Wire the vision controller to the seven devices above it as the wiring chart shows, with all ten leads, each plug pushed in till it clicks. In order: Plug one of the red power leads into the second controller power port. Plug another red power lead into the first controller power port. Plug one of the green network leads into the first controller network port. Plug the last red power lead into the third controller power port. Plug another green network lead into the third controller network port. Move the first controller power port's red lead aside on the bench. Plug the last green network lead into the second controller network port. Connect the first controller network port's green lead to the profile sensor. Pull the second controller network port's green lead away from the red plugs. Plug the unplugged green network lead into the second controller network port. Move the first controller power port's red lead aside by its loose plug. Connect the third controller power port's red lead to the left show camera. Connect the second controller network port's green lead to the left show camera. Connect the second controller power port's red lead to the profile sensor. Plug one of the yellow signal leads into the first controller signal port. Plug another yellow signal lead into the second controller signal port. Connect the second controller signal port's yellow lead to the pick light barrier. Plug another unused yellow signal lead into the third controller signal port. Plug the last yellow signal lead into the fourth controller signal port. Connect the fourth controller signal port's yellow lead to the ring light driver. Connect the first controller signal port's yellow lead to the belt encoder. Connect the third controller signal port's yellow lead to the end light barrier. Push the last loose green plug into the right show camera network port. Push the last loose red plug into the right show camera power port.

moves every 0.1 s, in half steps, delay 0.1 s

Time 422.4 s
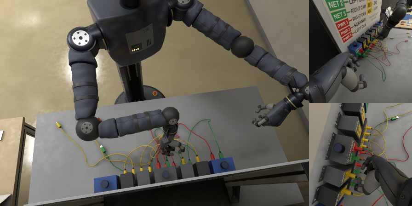C566 R526728291562562452426567490016t517525607i517569608m506544574r490540567l479539560e441677305 L612704326459588524550500587016t517475606i517431607m507456574r490460566l478460559e599672395

R430492534510534507500
R436500527510536507500t500502499i500498499e482498499
R436502524510536507500t501507498i501494498m500500498r500501498l500500498e484480495
R437502526510536507500t500503499i500498499m500500499r500500499l500500499e484470492
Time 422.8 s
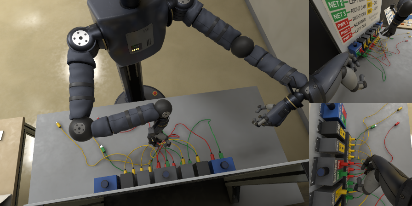C566 R508726298543569442423562517012t517528606i518566607m506544574r491540566l479539559e434675304 L612704326459588524550500587016t517475606i517431607m507456574r490460566l478460559e599672395

R436502527509538506500t501507498i501494498m500500498r499500498l500500498e481466491
R437504526511538505500t500497501i500502501m500500501r499500501l500500501e481458491
R438504523511536505500r500500501e475464493
R438504523509536506500i499503502e472472496
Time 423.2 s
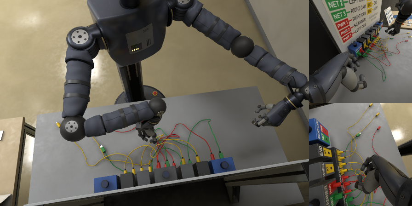C566 R494727304524574437429557541011t518529606i518566607m506544573r490540566l479539559e430667302 L612704326459588524550500587016t517475606i517431607m507456574r490460566l478460559e599673395

R436504524510538507500m500500501e472478498
R438504523512538506500e467490502
R439504525511536505500e461498504
R439504525509536506500e458508506
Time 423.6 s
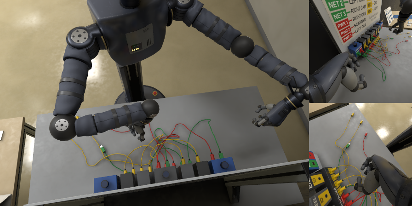C566 R479728310503580440442551564013t518527606i517567608m506544574r490540566l479539559e422665303 L612704326459588524550500587016t517475606i517431607m507456574r490460566l478460559e599672395

R438504523509536506500e454508509
R438504523509536506500
R438504523509536506500
R438504523509536506500
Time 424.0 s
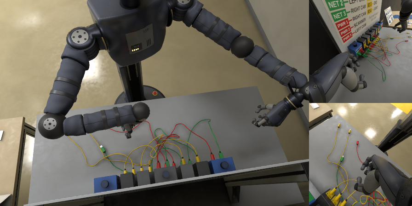C566 R464729315484583447460544581013t518527606i517567608m506544574r490540566l479539559e411666305 L612704326459588524550500587016t517475606i517431607m507456574r490460566l478460559e599673395

R438506523511536505500
R438508523512534506500
R437510522512534506500
R437512522511536505500
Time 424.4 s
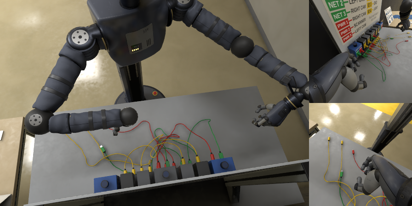C566 R450731321468586461482535592013t518527606i517567608m506544574r490540566l479539559e398666310 L612704326459588524550500587016t517475606i517431607m507456574r490460566l478460559e599672395

R437514522511536505500
R437516522512534503500
R435520520514534502500
R434524521513536501500
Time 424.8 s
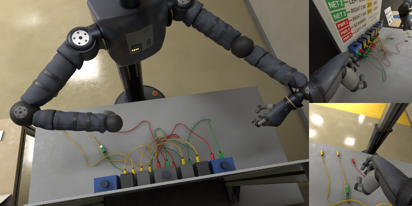C566 R435735326457588479507526596013t518527606i517567608m506544574r490540566l479539559e383666319 L612704326459588524550500587016t517475606i517431607m507456574r490460566l478460559e599672395

R435526520513536501500
R435528520512534499500
R435532520513534498500
R437538519512536496500
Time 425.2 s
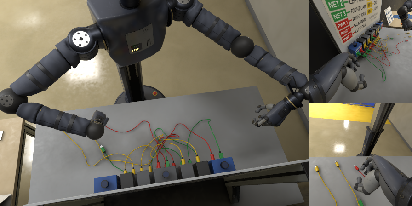C566 R423740331455589497530518594013t518527606i517567608m506544574r490540566l479539559e373664327 L612704326459588524550500587016t517475606i517431607m507456574r490460566l478460559e599672395

R439542518512536496500
R439544518511534495500
R440546516510534493500
R437550519510534493500
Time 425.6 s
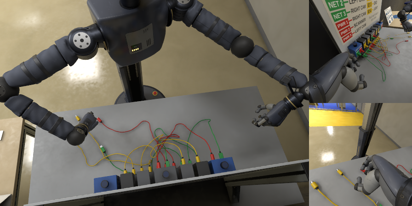C566 R409750336460590517554508583013t518527606i517567608m506544574r490540566l479539559e365660337 L612704326459588524550500587016t517475606i517431607m507456574r490460566l478460559e599672395

R432558522509532491500
R436560524507524492500
R449556525502514496500
R469548522502506499500
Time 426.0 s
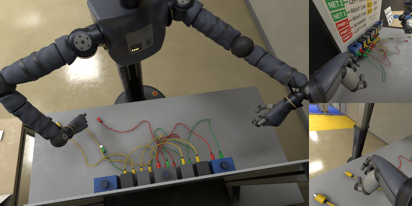C566 R395762341470590530571500570013t518527606i517567608m506544574r490540566l479539559e362659341 L612703326459588524550500587016t517475606i517431607m507456574r490460566l478460559e599673395

R486536518
R495522511
R499510506
hold
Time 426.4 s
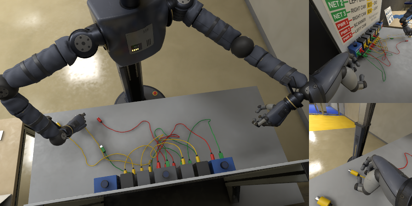C566 R392769345471590531572500569013t518527606i517567608m506544574r490540566l479539559e363661340 L612704326459588524550500587016t517475606i517431607m507456574r490460566l478460559e599673395

hold
hold
R495510514
R492522526499498498500
R493530525
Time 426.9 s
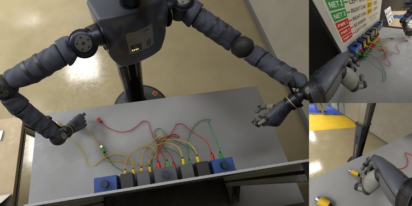C566 R392771347471590531572500569013t518527606i517567608m506544574r490540566l479539559e363662340 L612704326459588524550500587016t517475606i517431607m507456574r490460566l478460559e599673395

R495534514
R498530507
R498520501
R500510500
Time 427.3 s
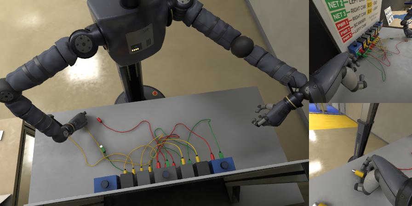C566 R391777349471591530572500570013t518527606i517567608m506544574r490540566l479539559e365665338 L612704326459588524550500587016t517475606i517431607m507456574r490460566l478460559e599673395

R500502500498500501500
hold
Rt500505500i501495500
R500500500
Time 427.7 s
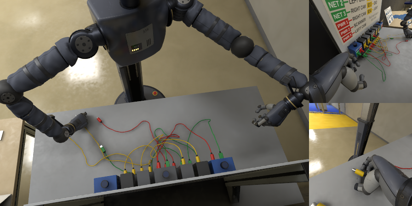C566 R391778349470591530571500570013t518527606i517566608m506544574r490540566l479539559e365666337 L612704326459588524550500587016t517475606i517431607m507456574r490460566l478460559e599673395

Ri501495500
Rt500502500i500495500
Ri500495500
Rt500499500i500499500
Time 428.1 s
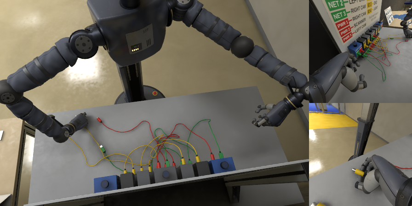C566 R391779349470591530572500570005t518532606i518561608m506544574r490540566l479539559e365666337 L612704326459588524550500587016t517475606i517431607m507456574r490460566l478460559e599673395

Rt500502498i501496497m500500499r500500499l500500499
Rt501508496i502492495m500500497r500500497l500500497
Rt501509496i502491495l501500497
Rt500504498i500496498m500500497r500500497
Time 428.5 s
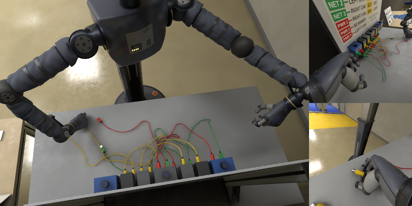C566 R391779349470591530572500570003t518532605i519559607m506544573r490540565l479539558e365666337 L612704326459588524550500587016t517475606i517431607m507456574r490460566l478460559e599673395

R500496500t500502499i500497499m500500497r500500497l501501498
R500488500m500500497r500500497l500500498
R500478500i501496498m500500497r500500497l500500498
R501470502m500500497r500500497l500500498
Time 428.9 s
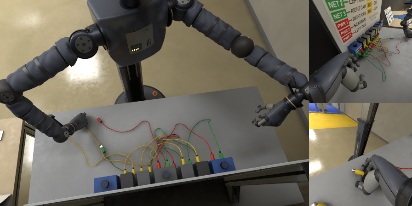C566 R391777349470591530572501570003t518533606i518559608m506544569r490540561l479540555e365665338 L612704326459588524550500587016t517475606i517431607m507456574r490460566l478460559e599673395

R500462500
R500452500m500500497r500501498l500501498
R500460500
R500480503
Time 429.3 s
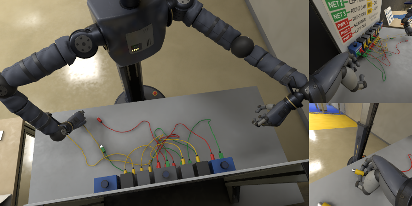C566 R391768349470591529571501570003t518533606i519559608m506544565r491540558l479540552e361658343 L612704326459588524550500587016t517475606i517431607m507456574r490460566l478460559e599672395

R500496500m500501498r499501499l500501499
hold
Rr499501499l500501499
Rr500502499
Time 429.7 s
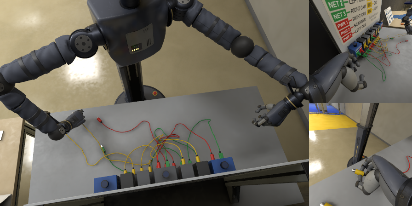C566 R391767349470591530571500570003t518533606i519559608m506545563r490541557l478541551e361658343 L612704326459588524550500587016t517475606i517431607m507456574r490460566l478460559e599673395

R501498502
R514490502500498500500
R533480501500496500500
R553468501502488499500
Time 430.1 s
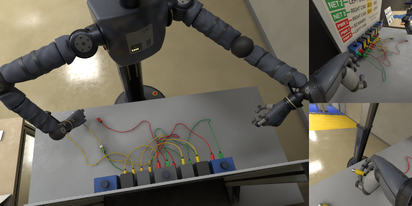C566 R393765349470591529571500571003t518533606i519559608m506545563r490543556l478542551e361657343 L612704326459588524550500587016t517475606i517431607m507456574r490460566l478460559e599673395

R570458501503478498500
R576454502503470498500
R574454503500464497500
R574456503500462497500
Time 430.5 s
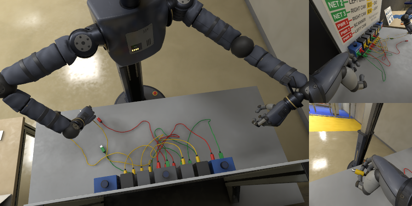C566 R410755349466591523553498585003t518534606i519559608m506545563r490543556l478542551e363660339 L612704326459588524550500587016t517475606i517431607m507456574r490460566l478460559e599673395

R574456503502464499500e537528453
R576454502502464499500e547528446
R578452502502462499500e560530439
R580454504500462500500e569528435
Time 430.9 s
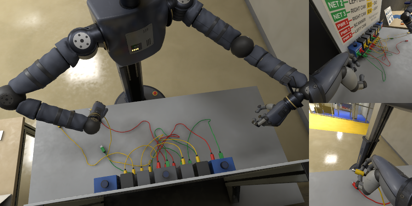C566 R426745350462591513527497596003t518533606i519559608m506545563r490543556l478542551e373667328 L612704326459588524550500587016t517475606i517431607m507456574r490460566l478460559e599672395

R582454504497464500500
R584454506494464499500
R584454506493464500500
R585456505492464499500
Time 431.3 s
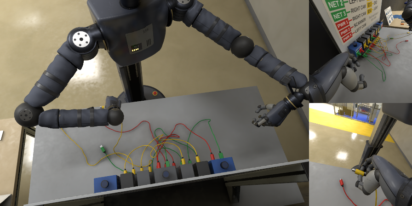C566 R445734350460592498499501600003t518533606i519559608m506545563r490543556l478542551e393672313 L612704326459588524550500587016t517475606i517431607m507456574r490460566l478460559e599673395

R587458503490464497500
R584462503488466497500
R582468504488466497500e622494470
R581474503488466494500e619486480
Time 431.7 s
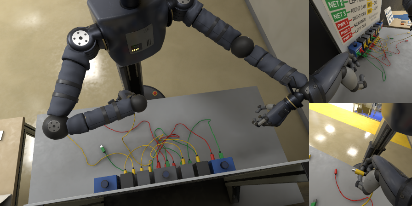C566 R461727350464592482475509597003t518533606i519559608m506545563r490543556l478542551e414673306 L612704326459588524550500587016t517475606i517431607m507456574r490460566l478460559e599673395

R580480501487466492500e612486490
R575486490486466491500e598468495
R568490478487466489500e580454498
R554498463489466488500t501502499i501494497e557444500
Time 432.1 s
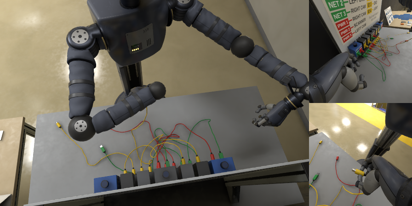C566 R479723347476591465452521585003t518533606i519559608m506545563r490543556l478542551e438669303 L612704326459588524550500587016t517475606i517431607m507456574r490460566l478460559e599672395

R539504449489466488500t501501499i501495497e533450501
R526506441489466488500t500502499i501494497
R515508439489466488500t500501499i501496498
R507508438489466488500
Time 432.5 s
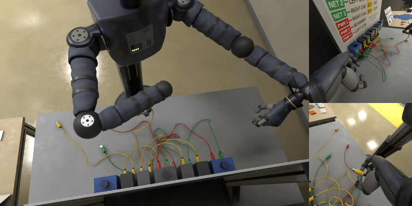C566 R489724334497588453432533566004t518533606i519559607m506545563r490543556l478542551e445659302 L612704326459588524550500587016t517475606i517431607m507456574r490460566l478460559e599673395

R502510439491466487500t500503498i501494497
R499512441491466487500t500504498i501493496
R497512442491466487500t499503498i500494497
R496512441491466487500t500504498i501493497
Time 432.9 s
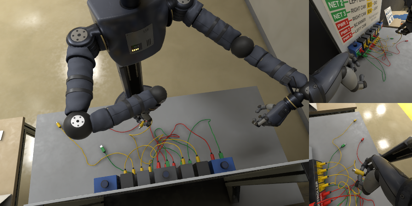C566 R490726320518584449422544544003t518533606i519559607m506545563r490543556l478542551e437657302 L612704326459588524550500587016t517475606i517431607m507456574r490460566l478460559e599673395

R495512442491466487500t500502498i501495497
R494510445492466486500t500502499
R494512445493464488500t500503498i501494497
R493514443493464488500t500504498i501493497e439492508
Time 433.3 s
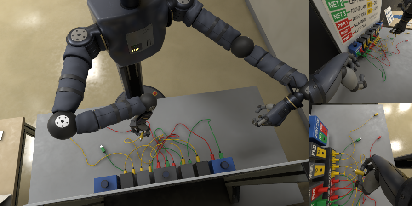C566 R490729308540578452418554519003t518533606i519559607m506545563r490543556l478542551e424656302 L612704326459588524550500587016t517475606i517431607m507456574r490460566l478460559e599673395

R493514443493466488500t500503498i501494497
R495518432495468486500t500504498i501493496
R497524421495470486500t500506497i501492495
R498530422496478491500t500507497i501491495
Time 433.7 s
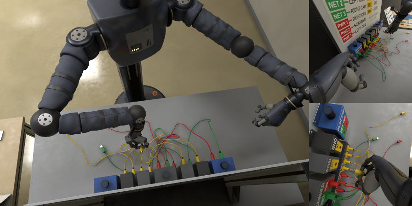C566 R489732295556572460421561499003t518534606i519559607m506545563r490543556l478542551e413656304 L612704326459588524550500587016t517475606i517431607m507456574r490460566l478460559e599673395

R502532434t501508496i502490495
R505530452499498498500
R506524471t501511495i502488494
R502512486t501509496i502489495
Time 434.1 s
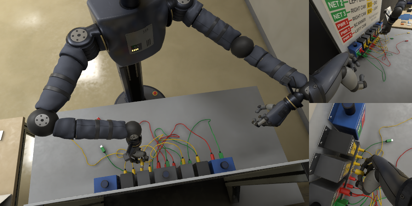C566 R490739282562569463423564492003t518534605i519559607m506545563r490543556l478542551e409658305 L612704326459588524550500587016t517475606i517431607m507456574r490460566l478460559e599673395

Rt500505498i501492497
Rt501503499i501494498
hold
R500500500
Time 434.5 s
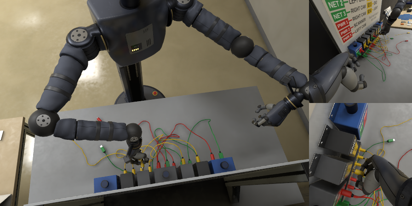C566 R490739281562569463424564492003t518533606i518559608m506545563r490543556l478542551e410659305 L612704326459588524550500587016t517475606i517431607m507456574r490460566l478460559e599673395

R500498497500498500500t500504498
R501498494
R501498492499498498500
R502498493
